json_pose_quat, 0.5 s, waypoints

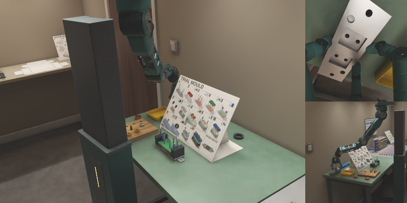R 537 258 31, 0 0 -100, -99 15 0, 54, tips 0 -53 152, 23 13 149, -23 13 149. Base. Camera -554 -902 746, 56 73 -39, 77 -63 -7
{"arm": {"position": [0.537, 0.258, 0.031], "rotation": [0.001, -0.652, 0.758, -0.001], "gripper": 0.054, "thumb": [0.000, -0.053, 0.152], "index": [0.023, 0.013, 0.149], "middle": [-0.023, 0.013, 0.149]}, "base": [0.000, 0.000, 0.000]}

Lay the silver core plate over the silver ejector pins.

{"arm": {"position": [0.536, 0.258, 0.039], "gripper": 0.039, "thumb": [0.000, -0.014, 0.142], "index": [0.014, -0.004, 0.142], "middle": [-0.011, -0.007, 0.140]}}
